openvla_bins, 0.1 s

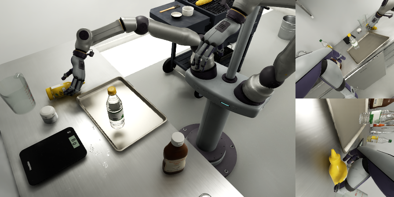R -392 -64 1062, -74 60 31, 47 79 -39, 81, tips 17 3 137, 27 100 139, 6 101 138, -16 101 134. L 227 -149 809, 1 70 72, 84 -39 37, 106, tips 17 12 136, 28 -115 137, 5 -116 138, -18 -116 134. Camera 768, -1 -70 -72

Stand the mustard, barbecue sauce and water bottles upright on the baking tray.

125 130 129 128 128 128 188 128 129 129 128 127 128 128 128 128 128 128 128 128 128 128 128 128 128 255 128 128 128 128 128 128 128 128 128 128 128 128
